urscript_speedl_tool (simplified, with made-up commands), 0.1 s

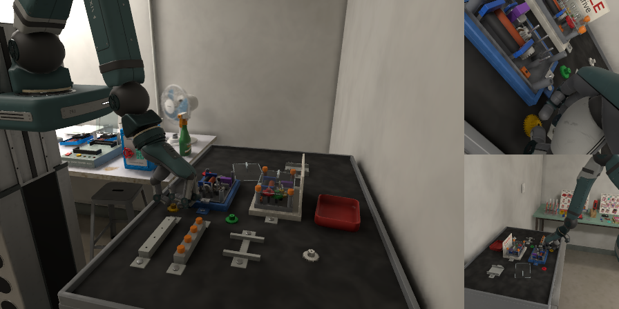R -120 310 536, -14 97 -19, 96 8 -27, 4, tips 17 33 106, 18 61 108, 6 44 72. Base. Camera 315, 0 33 94, 100 -1 0

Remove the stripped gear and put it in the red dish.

speedl(in_tool([-0.002, -0.001, -0.009, 0.00, 0.00, 0.00]), a=5)
rq_move(243)
set_thumb([0.000, 0.000, 0.000])
set_index([0.000, 0.000, 0.000])
set_middle([0.002, -0.003, 0.010])
set_base([0.000, 0.000, 0.00])
